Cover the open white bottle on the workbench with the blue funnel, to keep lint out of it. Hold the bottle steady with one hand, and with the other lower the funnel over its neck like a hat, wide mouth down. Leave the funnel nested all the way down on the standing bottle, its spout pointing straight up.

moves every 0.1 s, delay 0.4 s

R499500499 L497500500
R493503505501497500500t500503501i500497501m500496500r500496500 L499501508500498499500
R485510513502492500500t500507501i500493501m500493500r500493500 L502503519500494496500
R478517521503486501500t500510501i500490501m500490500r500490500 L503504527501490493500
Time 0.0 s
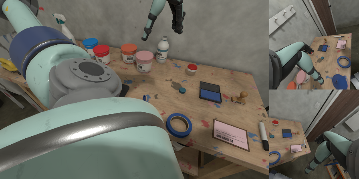C547 R569528275500600500592500539096t515488623i521606624m504606625r487607622e580480190 L520539342501600500408501461096t515512623i521394624m504394625r487393622e417519342

R473522526504483501500t500511500i500490500m500489500r500490500 L502504530501486491500
R471524528504482501500t500510500i500490500m500489500r500489500 L503504530501484489500
R470524529504482501500t500511500i500490500m500489500r500489500 L503504528501484489500
R471523528505482502500t500511500i500489500m500489500r500489500 L503505527501484490500
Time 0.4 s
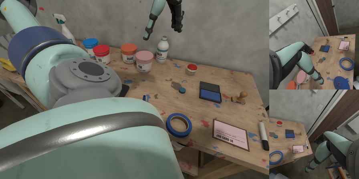C547 R564533281499600502587500549089t515495624i521598626m504599625r488600622e581482194 L522540349506600500412505453096t515512623i521394624m504394625r487393622e415519340

R471523528505481502500t500511500i500489500m500489500r500489500 L503505528501484490500
R472524528505481501500t500511500i500489500m500489500r500489500 L503505528501484489500
R472524529505482501500t500503500i500498500m500499500r500495500 L503505528501484489500
R471524529504482501500t501515498i500492499m500496499r500495500 L504505527501484490500
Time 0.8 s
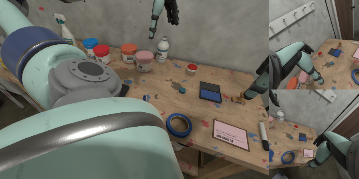C547 R552543293496600507571498570062t515508624i521585626m504585625r488586622e583489204 L525542361521598504427518434096t515512623i521394624m504394625r487393622e412518337

R471523528504482501500t500499500i500497500m500498500r500498500 L504505527501484490500
R472523528505482502500t500501500m500495500r500498500 L504505527501484489500
R472525528505482502500t500505500i500496500m500498500e503530520 L504504528501484489500
R472526528505482501500t501519496i500490498m500496499 L504504527501484490500
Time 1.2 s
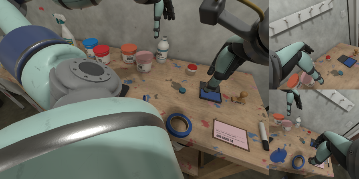C547 R540554306492599512549494587044t515518624i521576625m504578625r488576622e583498215 L528544374534593511449528419096t515512623i521394624m504394625r487393622e413518337

R473526528505482501500t500501500i500499500m500499500 L504505527501484490500
R474527527504482501500t499493501i500504500e502546521 L504505527501484489500
R475529526504482501500t499489502m500501501e501551520 L505505527500484489500
R476532525505481502500e500556517 L505505528500484489500
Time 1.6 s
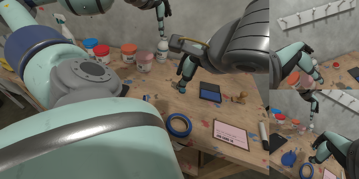C547 R529564318486598515524489596029t516527623i521569625m504573625r488574622e582508226 L531546386545587521474535410096t515512623i521394624m504394625r487393622e416520342

R478534523505482502500e497559515 L505505527501484490500
R481534519504484501500e495558512 L505504526501484490500
R484533514503488501500e493548508 L505504524501485491500
R489530508502493501500e495544502 L503504519501488492500
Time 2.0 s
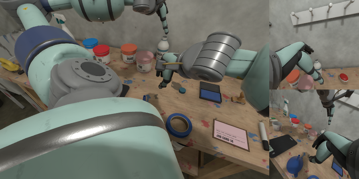C547 R518577330480597516497483598037t515521624i521573625m504573625r488574622e580526235 L534548398552579532501537407096t515512623i521394624m504394625r487393622e423524349

R494522503501497500500e498532498 L502501514501491494500
R496513500e499517498 L500500508501494496500
hold
R498500499 L498499500
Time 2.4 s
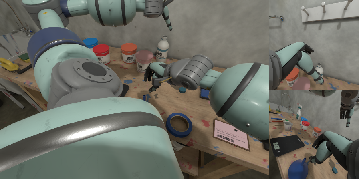C547 R511590337475595516480478595037t515521624i521573625m504573626r488574622e577547240 L536549409554572544526536410096t515512623i521394624m504394625r487393622e431529355

L498499500
hold
hold
hold
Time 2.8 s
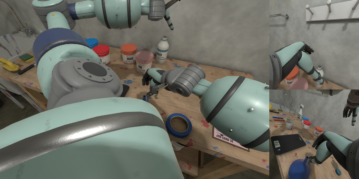C547 R511594337475595517479478595037t515521624i521573625m504573626r488574622e576551240 L537550412554570547532535412096t515512623i521394624m504394625r487393622e434531357

R498499497 L497498499
L496498499
hold
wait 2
R496509498e500515497
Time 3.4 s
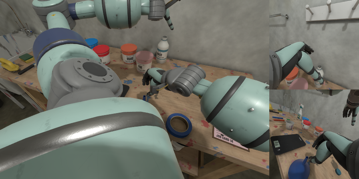C547 R511594337475595517479478595037t515521624i521573625m504573626r488574622e576551240 L537550412554570547532535412096t515512623i521394624m504394625r487393622e433530356

R495519497e498527496
R494527497e496533495
R495529497t500502500m500498500r500498500e495535493
R495526497m500499500r500497500e495529494
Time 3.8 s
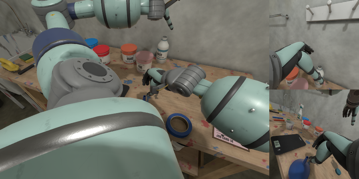C547 R511596337475595517479478595037t515521624i521573625m504573626r488574622e576553240 L537550412554570547532535412096t515512623i521394624m504394625r487393622e433530356

R496521498t501507499i500498500m500498499r500495500e497519495
R496516498t500502500m500497500r500498500e498513496
R496511498t500502500i500496500m500497500r500498500e498511496
Rt500501500i500499500m500499500r500499500e499507497
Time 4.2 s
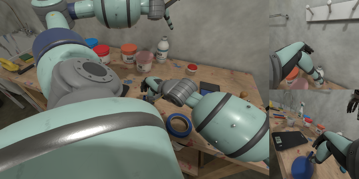C547 R509607336475595517479478595035t515522624i521573625m504572626r488573622e573566238 L537550412554570547532535412096t515512623i521394624m504394625r487393622e433530356

R498501498t501510498i500496499m500498499
Rt500500501i500499500m500499500
Rt500501500m500499500r500497500
Rt500506499i500496500m500497500r500495500
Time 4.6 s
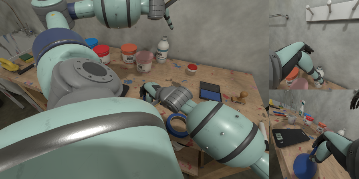C547 R508612336475595517479478595029t515525624i521570625m504569625r488570622e571572238 L537550412554570547532535412096t515512623i521394624m504394625r487393622e433530356

Rt500501500i500499500m500498500r500497500
Rt499503500i500497500m500495500r500496500
Rt499500501i500495501m500493500r500495500
Rt500502501i500491501m500496501r500495500
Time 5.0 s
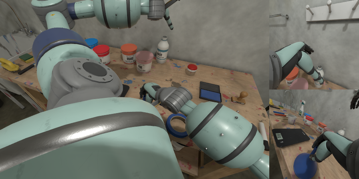C547 R508612336475595517479478595023t516529624i521568625m504568625r488567622e571572237 L537550412554570547532535412096t515512623i521394624m504394625r487393622e433530356

Rt500503500i500496500m500495500r500495500
Rt500504500i500496500m500496500r500496500
Rt500504499i500496499m500499499r500495500
Rt501509497i500493498m500498499r500496500
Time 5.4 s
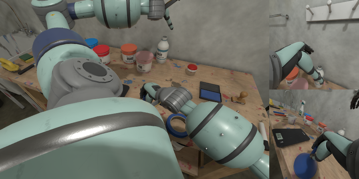C547 R508612336475595517479478595015t515532624i521562626m504561625r488561622e571572237 L537550412554570547532535412096t515512623i521394624m504394625r487393622e433530356

Rt501514495i499491497m500497498
Rm500496498
R499498499m500495498r500498500 L499500500
R501486497 L500505502500497498500
